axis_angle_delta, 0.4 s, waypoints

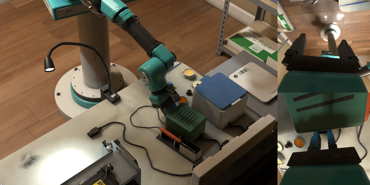R 914 -6 36, 41 26 -88, 40 -91 -8, 22. L 584 294 349, 0 0 -100, 0 -100 0, 94. Camera 1968 -631 1363, -64 30 -71, 42 91 0

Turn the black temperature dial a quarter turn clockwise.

right position: 0.1 0.0 0.0; rotation: -0.84 -0.40 0.35 0.1; gripper: 3.7
left position: 0.0 0.0 0.0
